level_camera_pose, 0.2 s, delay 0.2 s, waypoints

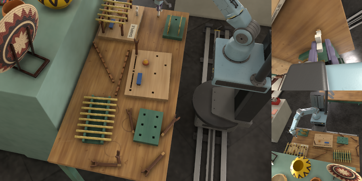R 151 1214 1411, 0 100 0, 60 0 80, 21. Base. Camera 1294, 0 85 53, 100 0 0
R538803603500600500560500580021 B500500500

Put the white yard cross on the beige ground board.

R538803603500600500560500580000
